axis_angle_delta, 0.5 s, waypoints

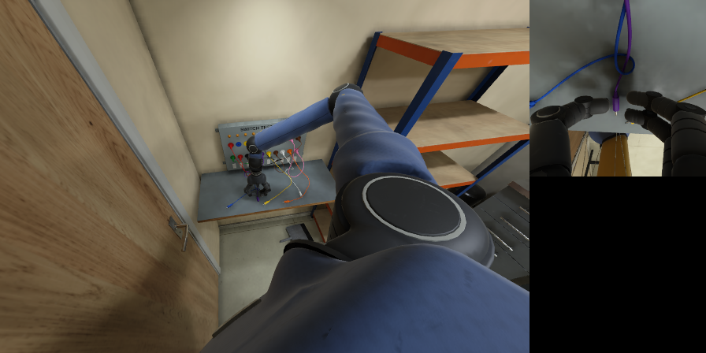R 628 -504 34, -6 4 -100, -56 -83 0, 23, tips 0 -23 159, 15 22 160, -15 22 160. Base. Head -44 46. Camera 114 -66 915, 49 -48 -73, -70 -72 0

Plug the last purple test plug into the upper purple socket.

position: 0.4 0.1 -2.6; rotation: 0.01 -0.01 1.00 4.4; gripper: 2.3; thumb: 0.0 0.0 0.0; index: 0.0 0.1 0.0; middle: 0.0 0.0 0.0
base: 0.0 0.0 0.0
